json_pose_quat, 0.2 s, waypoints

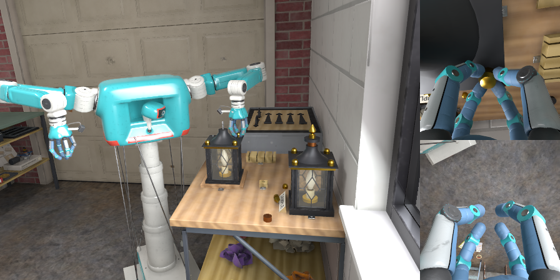R 317 -376 227, 0 0 -100, 40 -92 0, 22, tips 0 -18 123, 18 0 124, 0 18 124, -17 0 123. L 338 371 204, 0 1 -100, -100 -9 0, 14, tips 0 14 122, 18 0 123, 0 -14 123, -11 0 121. Base. Camera 1685 -244 645, -90 32 -30, 35 94 -6
{"right": {"position": [0.317, -0.376, 0.227], "rotation": [0.001, -0.979, -0.202, -0.001], "gripper": 0.022, "thumb": [0.000, -0.018, 0.123], "index": [0.018, 0.000, 0.124], "middle": [0.000, 0.018, 0.124], "ring": [-0.017, 0.000, 0.123]}, "left": {"position": [0.338, 0.371, 0.204], "rotation": [0.003, -0.740, 0.673, 0.005], "gripper": 0.014, "thumb": [0.000, 0.014, 0.122], "index": [0.018, 0.000, 0.123], "middle": [0.000, -0.014, 0.123], "ring": [-0.011, 0.000, 0.121]}, "base": [0.000, 0.000, 0.000]}

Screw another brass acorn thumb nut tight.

{"right": {"position": [0.317, -0.377, 0.226], "ring": [-0.018, 0.000, 0.123]}, "left": {"position": [0.339, 0.368, 0.206], "rotation": [0.003, -0.642, 0.766, 0.005], "gripper": 0.000, "thumb": [0.000, -0.012, 0.103], "index": [-0.022, 0.000, 0.092], "middle": [0.001, 0.023, 0.091], "ring": [0.020, 0.000, 0.094]}}
